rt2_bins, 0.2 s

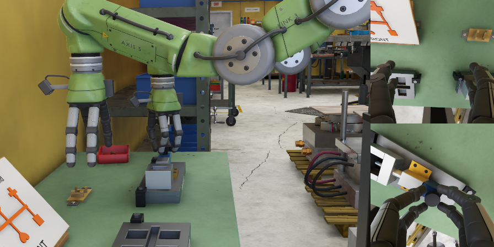R 409 -203 92, -1 1 -100, 48 -88 -1, 17, tips 18 -17 147, 18 16 147, -18 17 147, -18 -16 147. L 529 69 152, 0 0 -100, 0 -100 0, 126, tips 18 74 147, 18 -74 147, -18 -74 147, -18 74 147. Base. Camera 323 885 353, 3 -98 -18, -100 -3 -2

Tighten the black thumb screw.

0 128 128 128 128 128 128 241 128 130 128 128 126 128 128 126 128 128 130 128 128 128 128 128 128 128 0 128 128 128 128 128 128 128 128 128 128 128 128 128 128 128
